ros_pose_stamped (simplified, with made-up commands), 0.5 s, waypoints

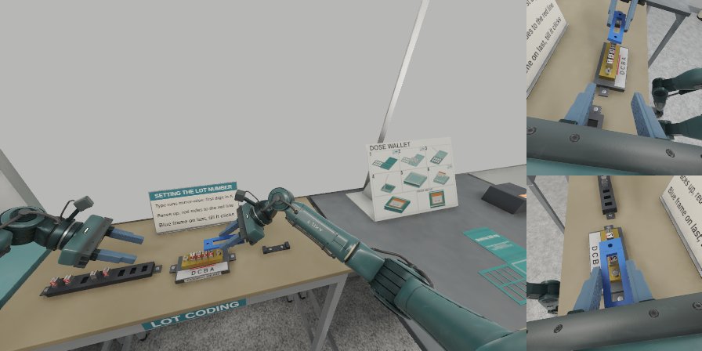R 521 7 85, 4 80 -60, 100 1 8, 33. L 507 229 123, 1 -82 -57, -100 -1 0, 50. Base. Camera 118 -20 521, 85 -19 -49, -22 -98 0
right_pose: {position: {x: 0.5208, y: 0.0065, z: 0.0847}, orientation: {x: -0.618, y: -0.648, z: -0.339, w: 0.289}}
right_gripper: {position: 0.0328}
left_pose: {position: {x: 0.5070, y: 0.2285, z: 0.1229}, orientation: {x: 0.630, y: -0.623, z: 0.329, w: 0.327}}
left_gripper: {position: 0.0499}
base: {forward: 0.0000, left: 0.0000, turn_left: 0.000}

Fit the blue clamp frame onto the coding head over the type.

right_pose: {position: {x: 0.5188, y: 0.0750, z: 0.0735}, orientation: {x: -0.614, y: -0.653, z: -0.343, w: 0.281}}
right_gripper: {position: 0.0000}
left_pose: {position: {x: 0.5071, y: 0.2286, z: 0.1229}, orientation: {x: 0.629, y: -0.624, z: 0.329, w: 0.328}}
